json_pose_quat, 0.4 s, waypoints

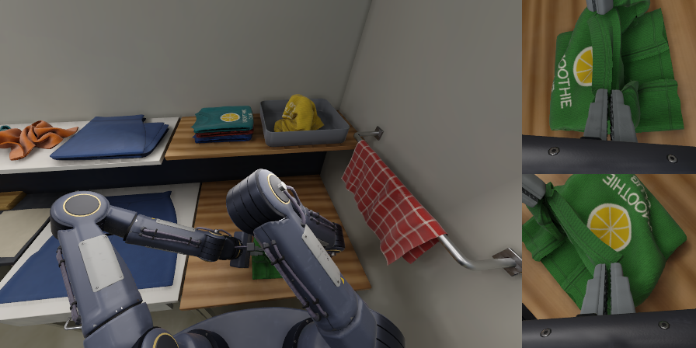R 365 -146 857, 29 35 -89, 78 -62 1, 4. L 367 -25 854, 20 -64 -74, -90 16 -40, 3. Base. Head -5 43. Camera 55 -6 1553, 72 -6 -69, -8 -100 0
{"right": {"position": [0.365, -0.146, 0.857], "rotation": [0.099, -0.876, -0.422, -0.213], "gripper": 0.004}, "left": {"position": [0.367, -0.025, 0.854], "rotation": [0.114, 0.547, -0.755, 0.344], "gripper": 0.003}, "base": [0.000, 0.000, 0.000], "head": [-0.082, 0.758]}

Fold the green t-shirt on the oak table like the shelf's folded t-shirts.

{"right": {"position": [0.413, -0.145, 0.902], "rotation": [0.112, -0.871, -0.411, -0.243], "gripper": 0.002}, "left": {"position": [0.414, -0.025, 0.899], "rotation": [0.116, 0.617, -0.700, 0.340], "gripper": 0.002}, "head": [-0.080, 0.759]}
